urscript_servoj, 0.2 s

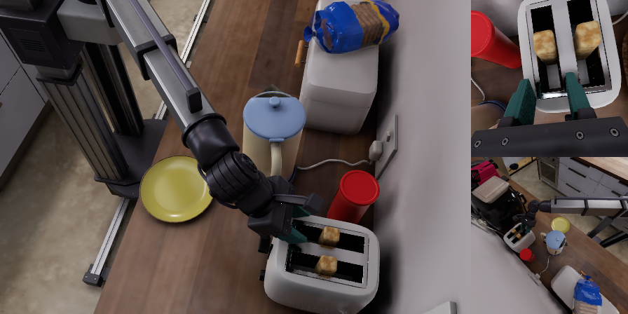R joints 50 176 176 34 -64 -57, 651 -582 198, 66 -2 -75, -3 -100 0, 42. Torso joints 765. Base. Camera 593 -875 878, -10 52 -85, 98 19 0
servoj([0.8787, 0.176, 0.176, 0.5865, -1.1216, -0.9908])
rq_move(142)
set_torso([0.765])
set_base([0.000, 0.000, 0.0000])

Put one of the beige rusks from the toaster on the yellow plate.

servoj([0.8665, 0.179, 0.180, 0.5854, -1.1118, -0.9818])
